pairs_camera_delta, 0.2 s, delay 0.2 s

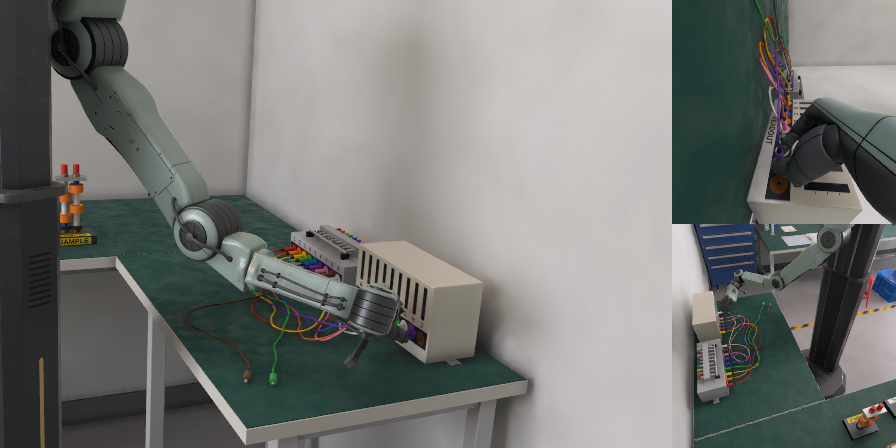R 126 214 1623, 58 48 66, -47 -46 75, 0, tips 22 43 148, 22 69 150, 8 54 76, -13 52 67. Base. Camera 663, 8 -96 -26

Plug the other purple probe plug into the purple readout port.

position x=+4 y=-1 z=+2 rotation rx=+0.0 ry=+0.1 rz=-0.1 thumb thumb_x=+0 thumb_y=+25 thumb_z=-10 index index_x=+4 index_y=-27 index_z=-12 middle middle_x=+0 middle_y=+0 middle_z=+0 ring ring_x=+0 ring_y=+1 ring_z=-1 | base forward=+0 left=+0 turn_left=+0.0
